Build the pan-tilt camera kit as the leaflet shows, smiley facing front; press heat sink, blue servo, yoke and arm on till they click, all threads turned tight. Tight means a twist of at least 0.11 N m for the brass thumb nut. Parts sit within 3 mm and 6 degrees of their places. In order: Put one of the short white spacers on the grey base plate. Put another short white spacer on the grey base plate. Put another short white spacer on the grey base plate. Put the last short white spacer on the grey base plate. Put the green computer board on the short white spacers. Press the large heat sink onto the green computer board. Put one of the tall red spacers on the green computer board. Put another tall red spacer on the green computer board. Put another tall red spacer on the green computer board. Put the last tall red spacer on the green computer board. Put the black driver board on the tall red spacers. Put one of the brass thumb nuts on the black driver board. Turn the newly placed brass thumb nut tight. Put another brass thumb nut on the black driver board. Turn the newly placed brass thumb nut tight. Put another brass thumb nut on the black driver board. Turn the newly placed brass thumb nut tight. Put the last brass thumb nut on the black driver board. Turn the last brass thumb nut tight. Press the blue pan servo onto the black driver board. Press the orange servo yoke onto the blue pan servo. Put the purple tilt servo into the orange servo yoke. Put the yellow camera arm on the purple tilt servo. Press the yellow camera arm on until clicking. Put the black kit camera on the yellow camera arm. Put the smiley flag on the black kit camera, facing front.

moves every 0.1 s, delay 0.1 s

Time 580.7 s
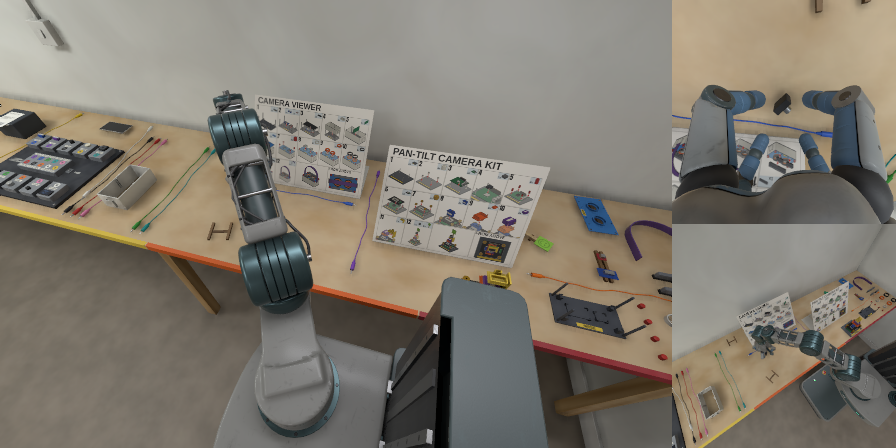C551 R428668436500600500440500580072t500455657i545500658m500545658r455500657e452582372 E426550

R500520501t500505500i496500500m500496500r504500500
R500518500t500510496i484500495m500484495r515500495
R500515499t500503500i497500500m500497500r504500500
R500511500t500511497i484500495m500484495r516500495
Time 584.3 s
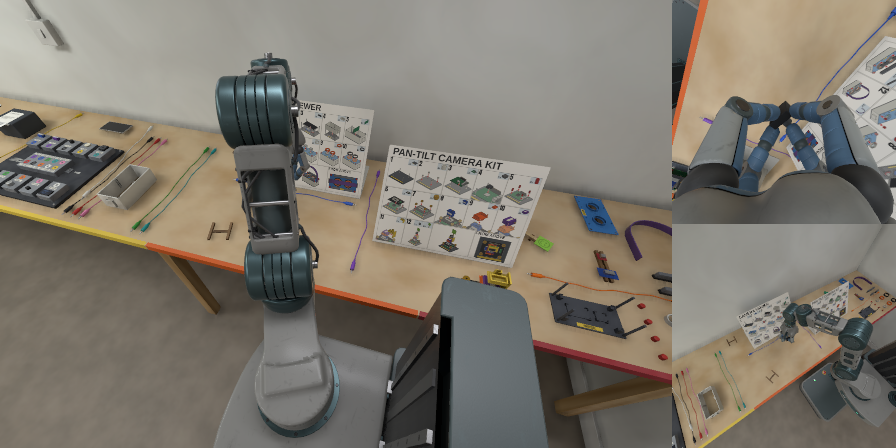C551 R468638412499600500551500586018t500480656i523500657m500517655r478500657e473552343 E426550

R546500472500529499500
R546500472499529499500i485499493m500495498r515499493
R546500472499529500500i485499492r516499492
R547500472499529500500i485499492r516499492
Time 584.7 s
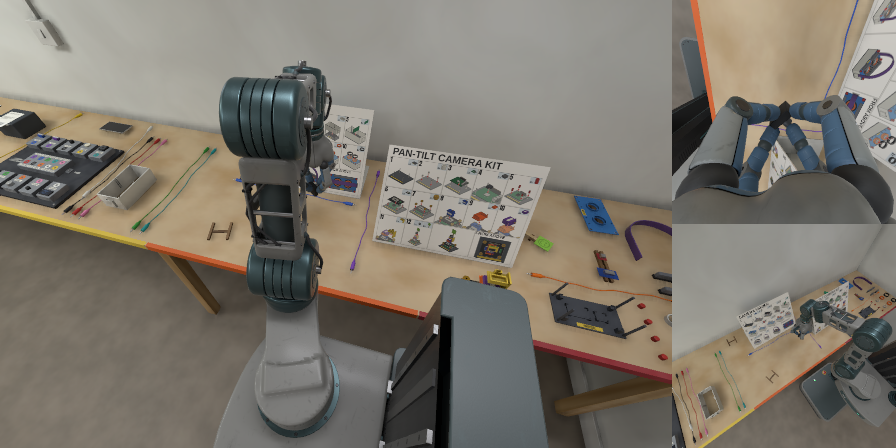C550 R487638400500600500582500557018t500480656i523500657m500517655r478500657e479549332 E426550

R547500472499529499500i485499493r515499493
R546500472499530499500i485499493r515499493
R546500472500530500500i485499493r515499493
R547500471500529500500i485499493r516499492
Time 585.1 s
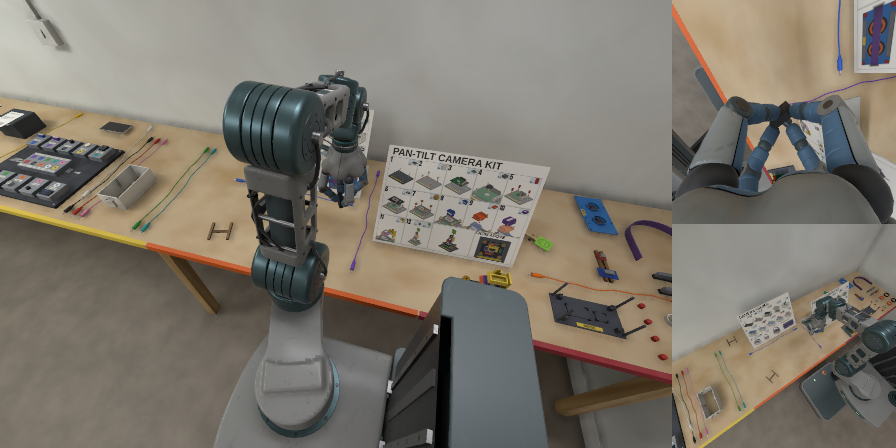C551 R510638386499600500599501512018t500480656i523500656m500517655r478500657e483548324 E426550

R547500472499529499500i485499493r516499492
R546500472499529499500i485499493m500495498r516499492
R546500473499529500500i485499493r516499492e516500495
R546500472499529500500i485499493r516499493
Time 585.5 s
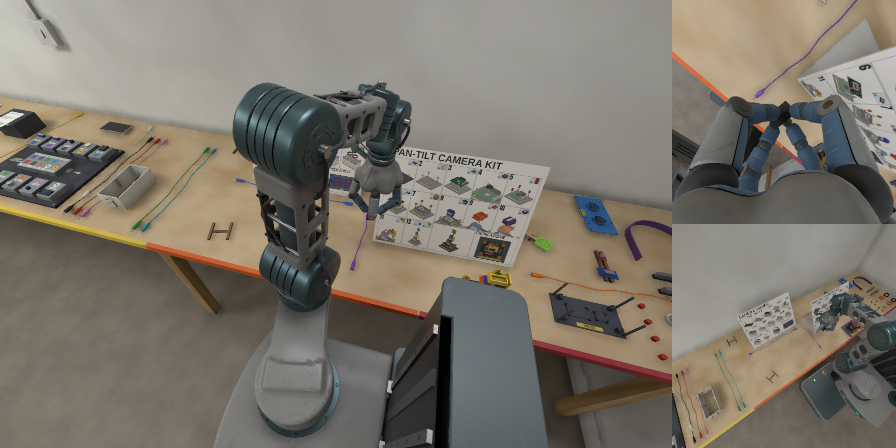C551 R527639376499600500597500475018t500480656i523500656m500517655r478500657e487548322 E426550

R546500472499529500500i485499493r516499492
R546500472500529499500i484499493r516499492
R546500472500529499500i484499493r516499492
R547500472499529499500i484499493r516499492
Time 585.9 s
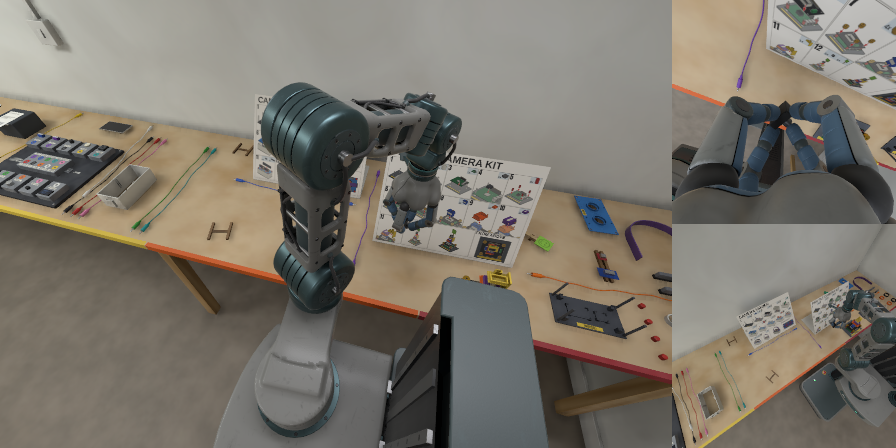C551 R549638362499600500574501433018t500480656i523500657m500517655r478500657e497548321 E426550

R547500472499529499500i484499492r516499492
R546500472500529499500i484498492r516498492
R546500472500529500500i484498492r516498492
R547500472500530500500i485498493r516498492
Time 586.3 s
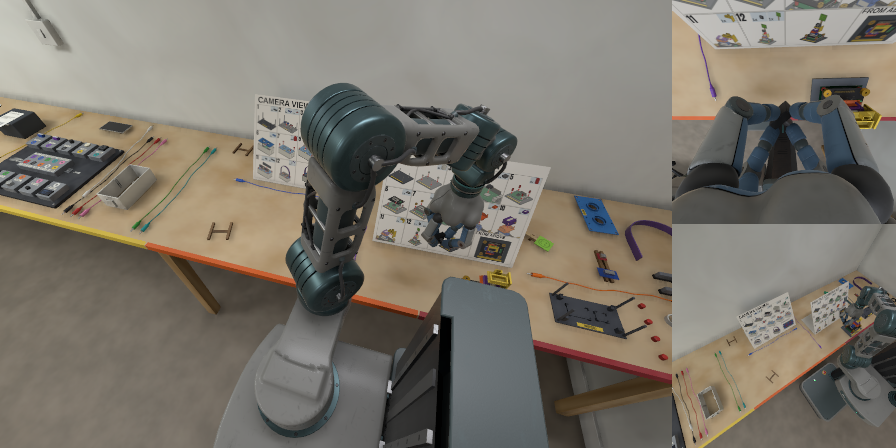C551 R568638350499600500539500408018t500480656i523500657m500517655r478500657e509549322 E426550

R547500472499530499500i485498493r516498492
R544500473499528499500i484498493r516498492
R539500476500525499500i484498492r516498492
R534500480500521499500i484498492r516498492
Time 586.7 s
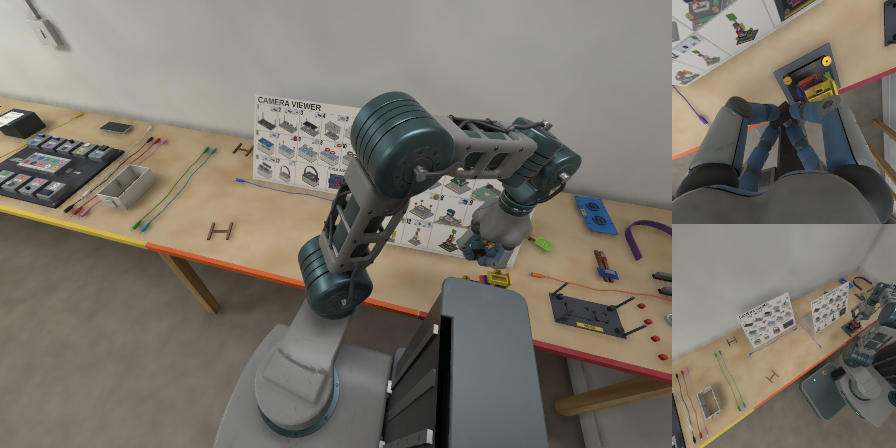C551 R587638339499600499498499400018t500480656i523500657m500517655r478500657e523552320 E426550

R527500484500517499500i484498492r516498492
R518500489500511499500i484498493r516498492
R508500495500505499500i484498493r516498492
Ri484498493r516498492
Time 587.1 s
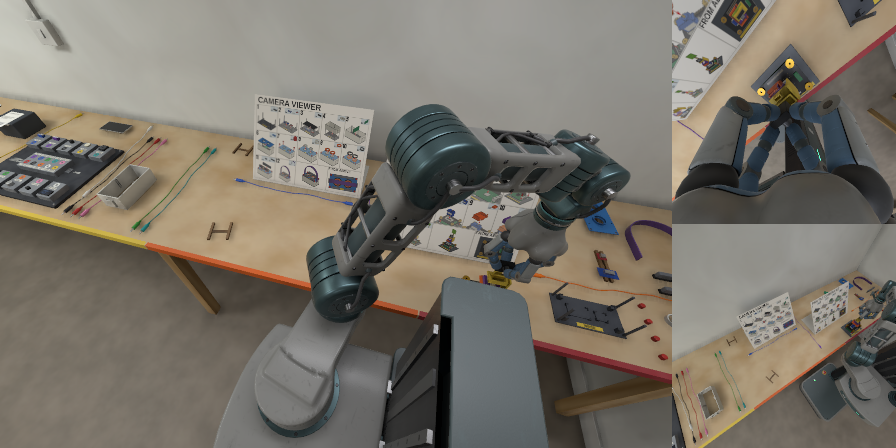C551 R597639333499600500477499403018t500480656i523500657m500517655r478500657e529554319 E426550

Ri484498492r516498492
R500499500i484498492r516498492
Ri484498492r516498492
Ri484498492r516498491
Ri484498492r516498491
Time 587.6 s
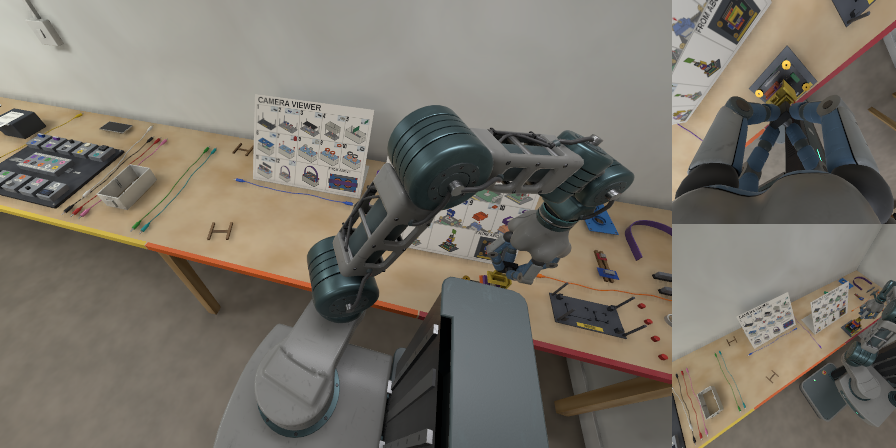C551 R597638333500600500476500403018t500480656i523500657m500517655r478500657e529554319 E426550

Ri484498492r516498491
Ri484498492r516498492
Ri484498492r516498492
R500501500501500501500i484498492r516498492
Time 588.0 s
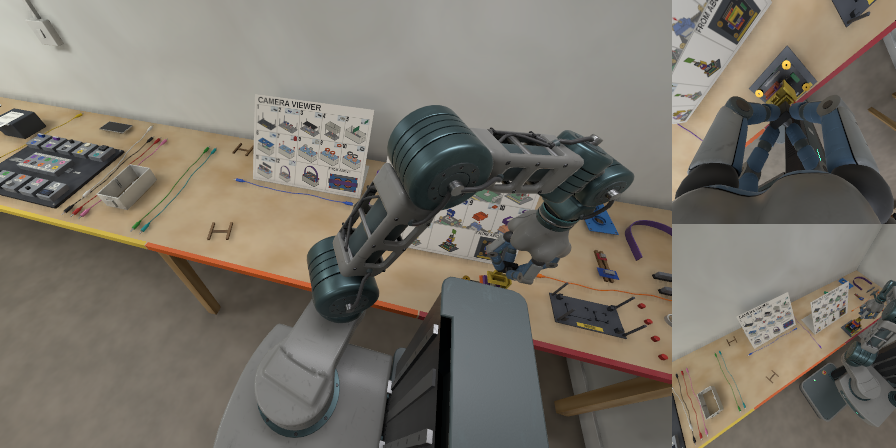C551 R597638333500600500476499403018t500480656i523500657m500517655r478500656e529554319 E426550

R500505497506500502500i484498492r516498492
R499509493513501503500i484498492r516498492
R498510490517501503500i484498492r516498492
R498509491517501503500i484498492r516498492
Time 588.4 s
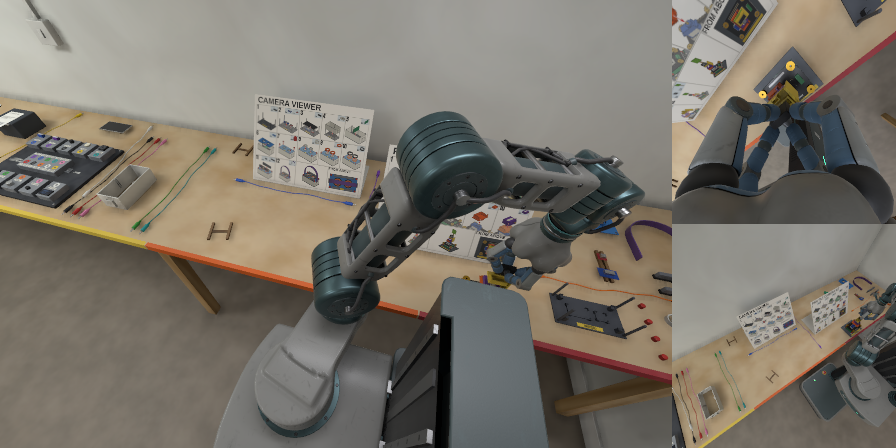C550 R597641331497599514476513404018t500480656i523500657m500517655r478500656e532554313 E426550

R498506495511500502500i484498492r516498492
R499503498505500501500i484498492r516498492
Ri484498492r516498492
Ri484498492r516498492
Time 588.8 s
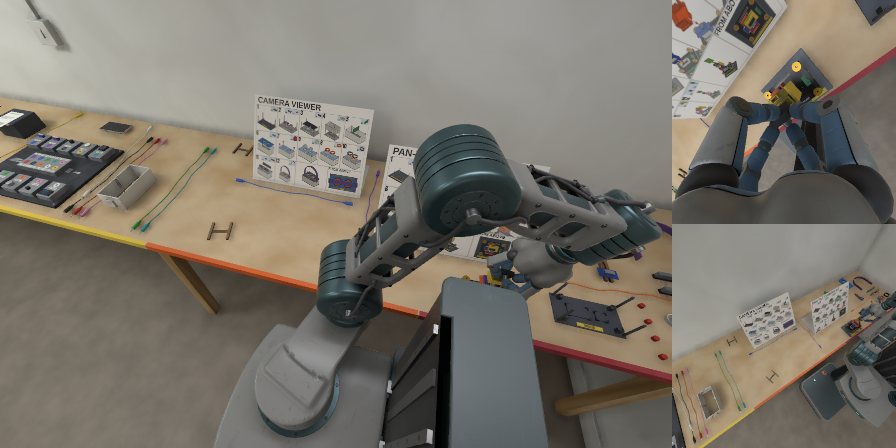C551 R596643330495597524475522406018t500480656i523500657m500517655r478500656e534554309 E426550

Rt500507496i484498492r516498492
Ri484498492r516498492
R500502501i483498491r516498492
R500504500t500507497i483498492r516498492
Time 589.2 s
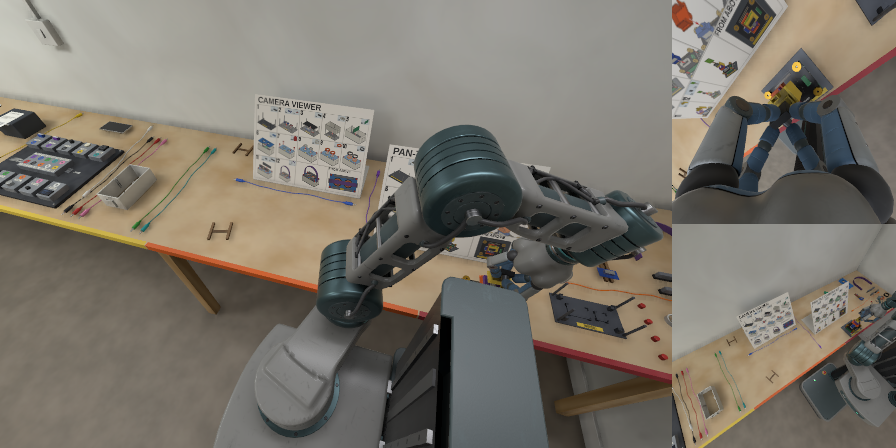C551 R596643330495597524475522406018t500480656i523500657m500517655r478500656e535554309 E426550

R500505500i483498492r516498492
R500504499i484498492r516498492
R502502497i483498492r516498492
R502501497497500500500i483498492r516498492
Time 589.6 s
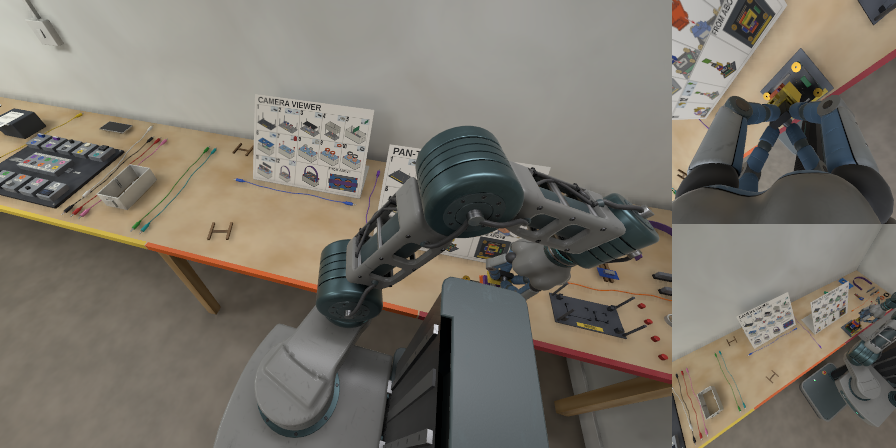C551 R597645329495597524475522406018t500480656i523500656m500517655r478500656e535555309 E426550

R501501501491500498500i483498492r516498492
R499501506486499496500i483498492r516498492
R497501507485499495500i483498491r516498492e486496521
R498502506487500495500i483498491r516498492
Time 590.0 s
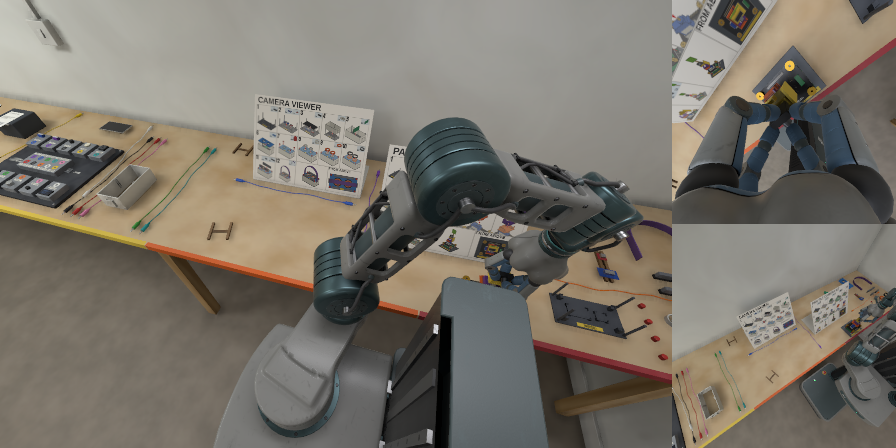C551 R597646330499600508477508403018t500480656i523500656m500517655r478500656e532554315 E426550

R499502504492500497500i483498491r516498492
R498502503i483498491r516498492
Ri483498492r516498492
Ri483498492r516498492
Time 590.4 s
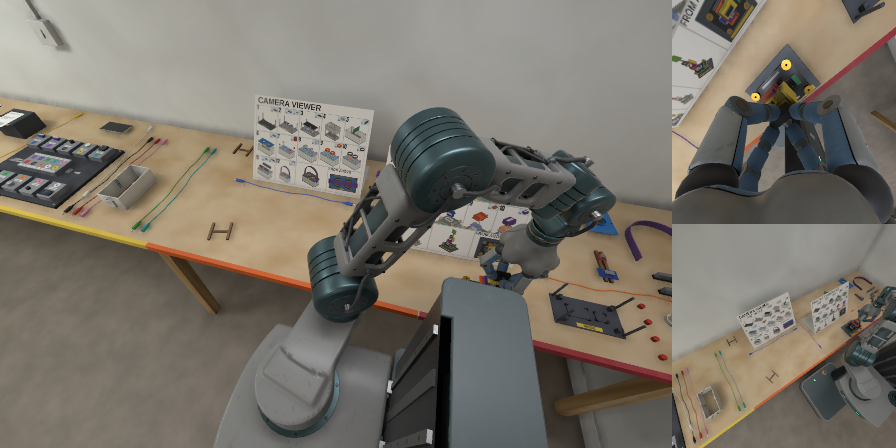C551 R596647331501600501477502403018t500480656i523500656m500517655r478500656e530554318 E426550

Ri483498492r516498492
Ri483498491m500496498r516498492
Ri483498491r516498492
Rt500504498i491499496m500498499r508499496
Rt500499500i500500501m500499500r501500500
Rt500498500i502500500m500502500r498500500
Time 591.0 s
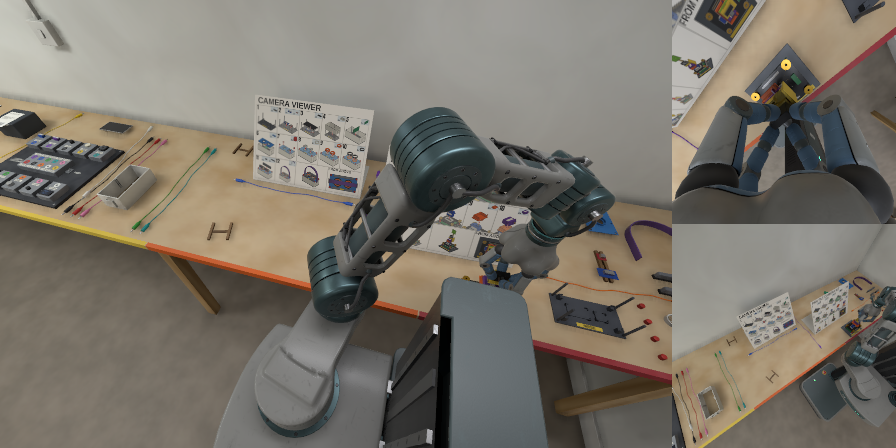C551 R596647331501600501477501403020t500479656i524500657m500518656r477500656e530554318 E426550

Rt500496500i504500500m500504500r496500500
Rt500496500i504500499m500505500r496500500
Rt500497500
Rt500497501i501500500m500506501
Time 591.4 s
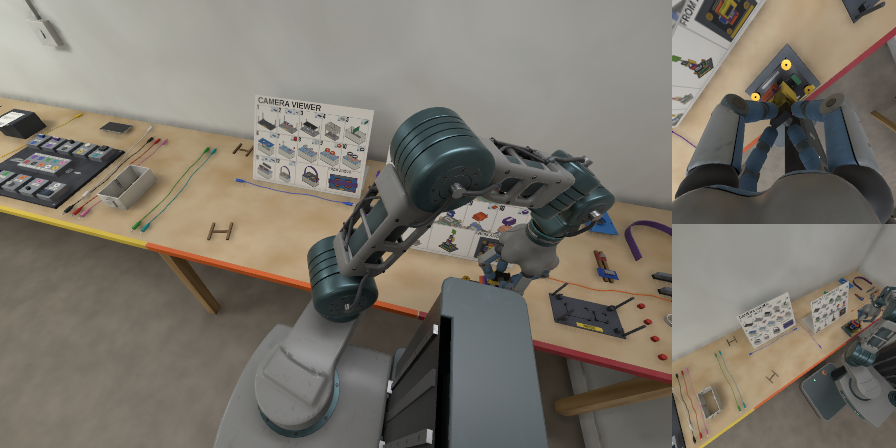C551 R596647331501600501477502403028t500475656i528500656m500522656r473500657e530554318 E426550

Rt500497501i501500501m500506501r498500500
R500499500t500497501m500505501
Ri501500501m500504501r499500501
R500498500r499500501
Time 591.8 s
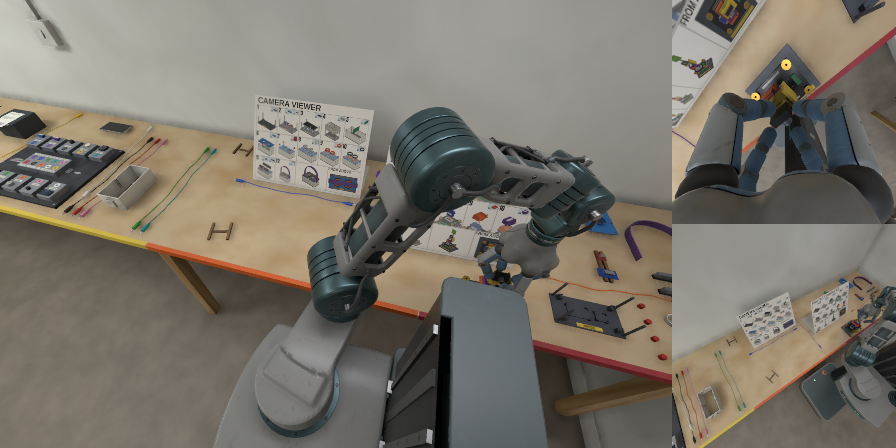C551 R596647331501600501477502403037t500472657i529500657m500528657r471500657e530554318 E426550

R500497500t500499500
R500493500
R500487500
R499480500
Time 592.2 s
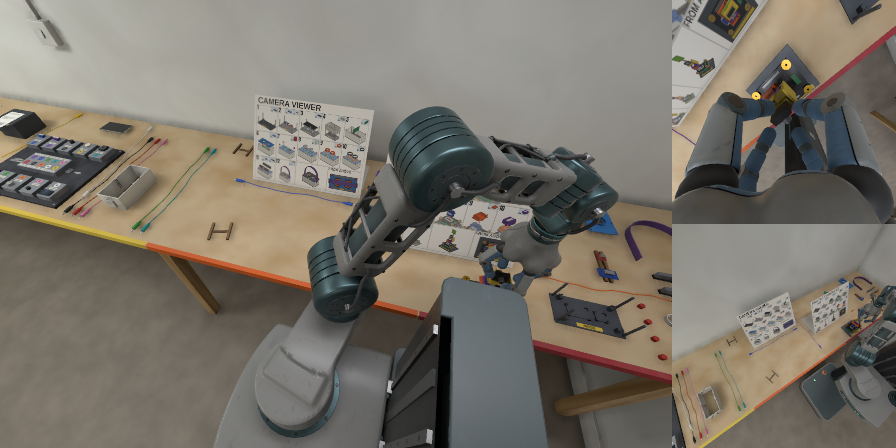C551 R596644331501600501477502403039t500471657i529500658m500529657r471500658e529554318 E426550

R500475500
R500478499
R500489499
hold
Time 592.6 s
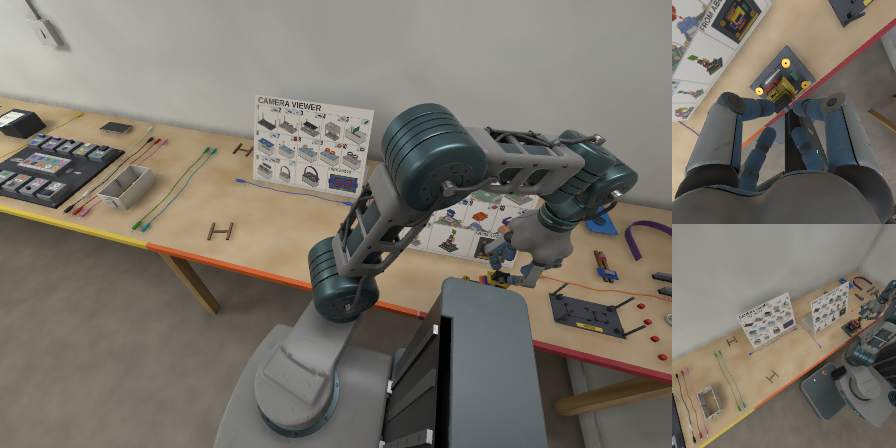C551 R596636331501600501477502403039t500471657i529500658m500529657r471500658e527553318 E426550

R500500500
hold
R499498500t500494501i506500500m500507501r494500500
R496489498499496500500t500485501i515500500m500515501r485500500
R492478495499490500500t500486500m500514500
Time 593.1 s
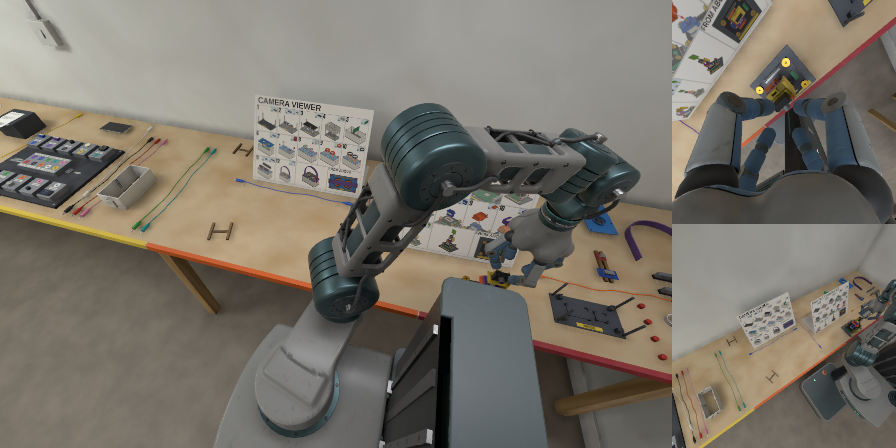C551 R595634331501600501479501402051t500465658i535500658m500535658r465500658e526552317 E426550

R489465492500484500500
R486457489500481500500
R483452489500479500500
R481452491499478500500
